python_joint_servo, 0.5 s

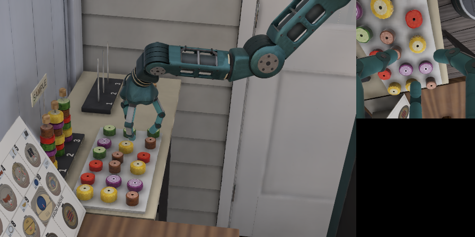R joints 1 32 65 -35 -76 -118, 589 -71 144, 0 0 -100, -49 87 0, 59, tips 0 -38 152, 33 19 153, -33 19 153. Torso joints 797. Base. Camera 741 1206 894, -17 -86 -48, -98 17 6
arm.servo_j([0.018, 0.554, 1.131, -0.609, -1.329, -2.065])
arm.gripper.move(0.059)
arm.move_thumb(0.000, -0.038, 0.152)
arm.move_index(0.033, 0.019, 0.153)
arm.move_middle(-0.033, 0.019, 0.153)
torso.move(0.797)
base.move(0.000, 0.000, 0.000)

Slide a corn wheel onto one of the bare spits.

arm.servo_j([0.001, 0.555, 1.130, -0.609, -1.328, -2.065])
base.move(0.000, 0.000, -0.024)
